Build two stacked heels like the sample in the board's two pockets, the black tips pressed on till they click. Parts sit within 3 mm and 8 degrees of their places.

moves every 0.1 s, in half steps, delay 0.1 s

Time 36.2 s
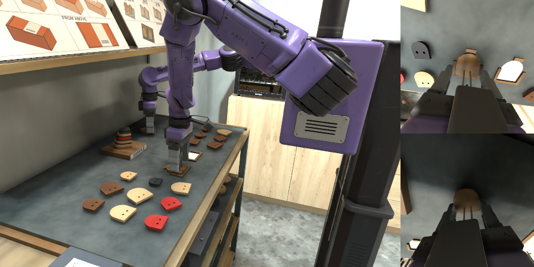C521 R451605525500600500492500600058e532526527 L487604445500600500534500594069e495486389

R593458399500522500500e542420551 L459416418500526500500e515476376
R598458389500526500500e536420535 L446450392500530500500e510498370
R601460387499530498500 L439484377499532498500e507518373
R601460387499530498500 L435514370497534500500e504536381
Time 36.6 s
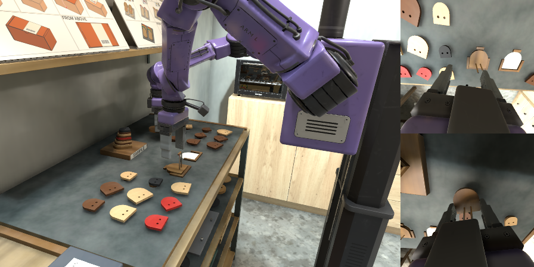C521 R464599510499600501502499600058e538513535 L481590435500600501546499589069e497482371

R599462388499532498500 L433532371497532500500e504546391
R599462388499530498500 L438542380498528501500
R601464389499528498500 L447546394498524501500
R595468394499524498500 L460544416498518501500
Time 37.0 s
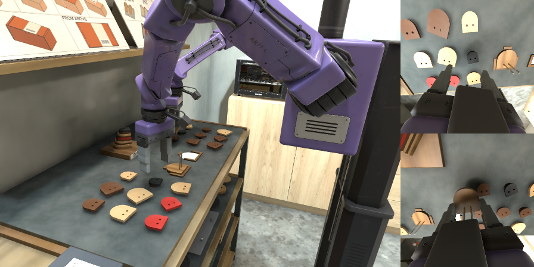C521 R479593492499600500519500598058e542502536 L471593415500600500560499580069e498488353

R586474406499520498500e505448468 L470538442498512501500
R569484426499516498500e500464472 L483528467
R551494445499512498500e498478478 L490516485500504500500
R531498465
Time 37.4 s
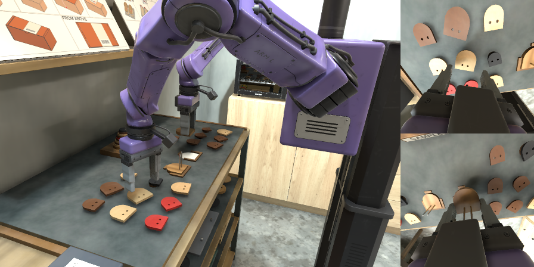C521 R493588477500600500531500595058e543493531 L465599404500600500567500574069e498493346

L499502498
hold
hold
hold
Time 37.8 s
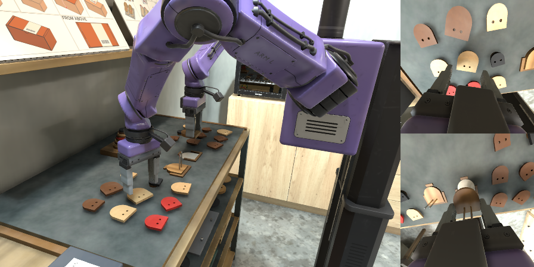C521 R497588472500600500534500594058e543491529 L465600403500600500567500574069e498494346

hold
hold
R500516500 L500506500
R500534500 L500512500
R500560500 L500516500
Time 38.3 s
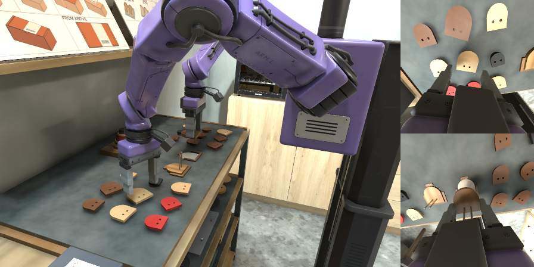C521 R497589472500600500534500594058e543491529 L465600403500600500567500574069e498494346

R498576501e473540489 L497518500
R500580500e471544490 L497520500498498501500
R500572500e474542490 L500522500e491512505
R500558500e480534491 L501522502
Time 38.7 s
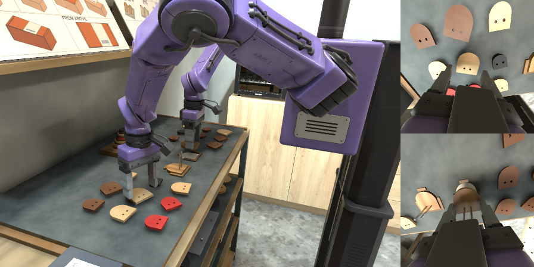C521 R497600472500600500534500594058e539496527 L464603403500600500567500574069e497495347

R500544500e485524491 L501522502500500500500
R500528500e491518495 L500520500
R500520500e495512497 L500518500
Re496508498 L500512500
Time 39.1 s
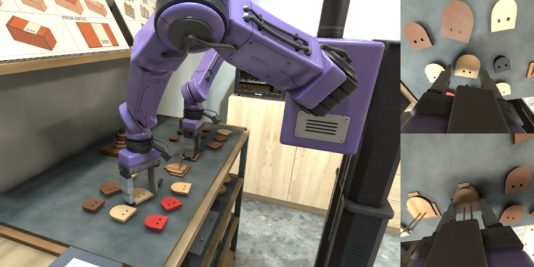C521 R497607472500600500533500594058e536501526 L465607403500600500567500574069e495497348

R500506500
hold
hold
hold
R500500500500500500511 L500500500500500500484
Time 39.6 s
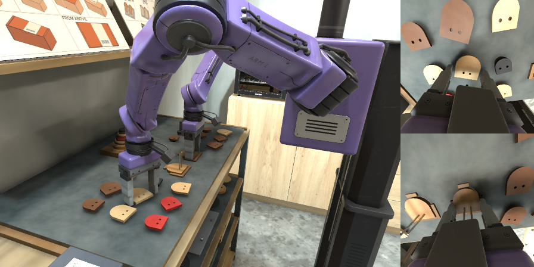C521 R496608472500600500534500594058e536502526 L465608403500600500567500574069e495497348

hold
hold
hold
R501498502 L500498500500500500497
R501482502 L504486505
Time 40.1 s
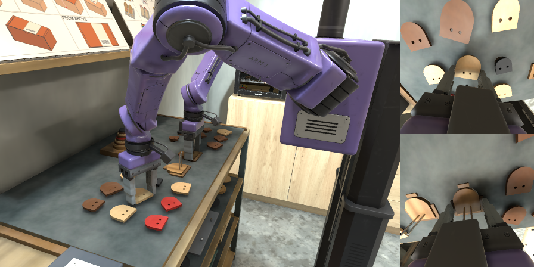C521 R496608472500600500534500594069e536502526 L465608403500600500567500574055e495497348

R503460503 L507472512500498500500
R508430509501504502500e528458516 L518460534500492500500
R515406521500508500500e544444529 L530452558500486500500
R528396544500512500500e565438548 L541448582500480500500
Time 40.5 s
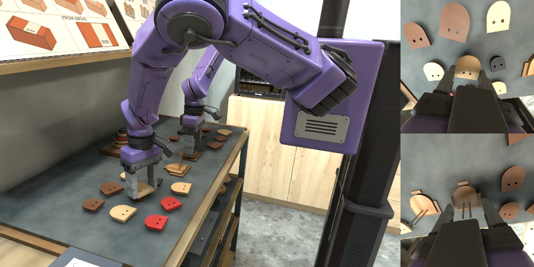C521 R497602473500600500534500594069e537498527 L466604406500600500565500576055e495495349

R544402570500514500500e584440565 L546444597500476500500
R560428596502516499500e599456580 L551446603500472500500
R571456612502516499500e608472588 L552446605500468500500
R576482621500518497500e613492588 L553448606500468500500
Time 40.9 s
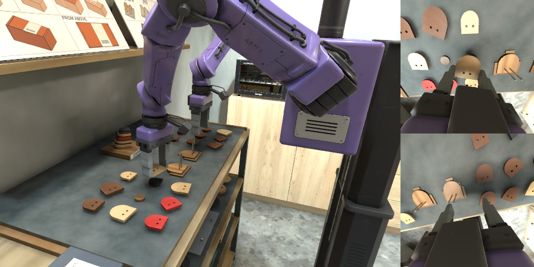C521 R504588484499600500541500591069e549489536 L473595421500600500555501584055e496488358

R578500624499518498500e619506589 L552452605502468499500
R580510626500518500500e625520584 L548458600502472499500
R581516625502518499500e631532579 L543466591502478499500
R581524625502518499500e639546572 L537480573500484500500
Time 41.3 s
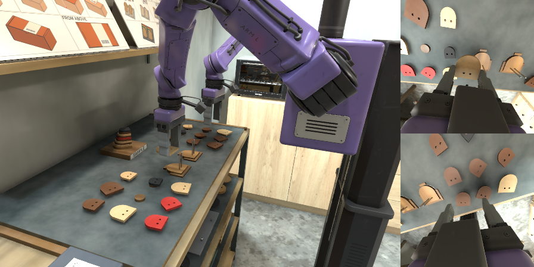C521 R516587504499600500550501587069e568489550 L481588437500600499540501592055e497481372

R580532620502516499500e639564562 L529494554500488500500
R572544607502514499500e624574551 L517500533
R561552590500512497500
R543556563
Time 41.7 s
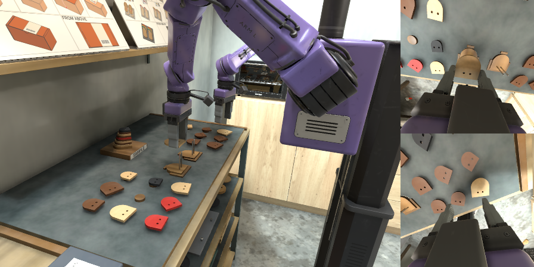C521 R528592522499600500557501582069e590498560 L486587445500600499534501594055e499479381

R527554540502506499500 L500502500
R514540520 L499502498
hold
hold
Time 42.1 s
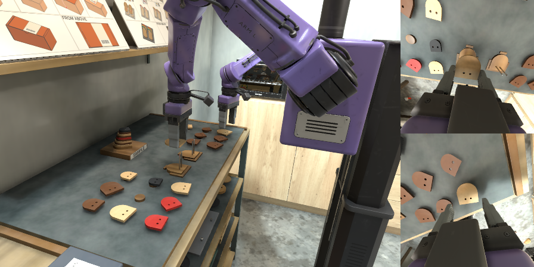C521 R532599528500600500560500580069e598505563 L486587446500600499533501594055e499479382

R501502502
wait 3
R500504500 L507510496
R501510502 L513520494502500499500
R501514502 L515530493
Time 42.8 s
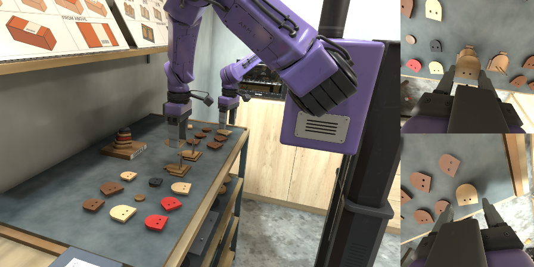C521 R532600529500600500560500580069e598506563 L486587446500600499533501594055e499480382

R501514502499502498500 L512534496
R500516500 L506534498
R500516500 L503534500501498502500
R498516501 L500544500
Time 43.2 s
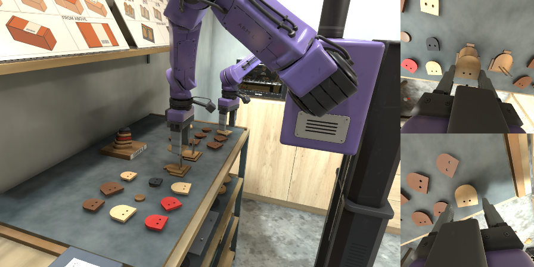C521 R533602529500600500561500579069e597506564 L488592445501600500533500594055e498481383

R501516502 L500556500e483528524
R500516500 L500564500500500500500
R500518500 L500566500
R500518500 L500552500
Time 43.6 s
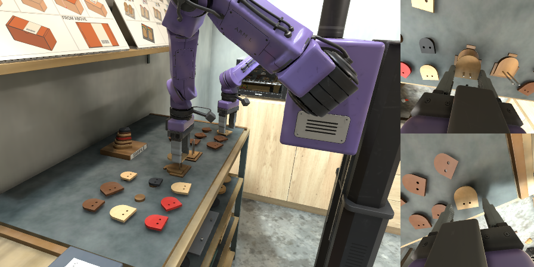C521 R533605529501600500561500579069e595506564 L488600445500600500533500595055e496485387

R500516500 L500536500
L500520500
R500506500
hold
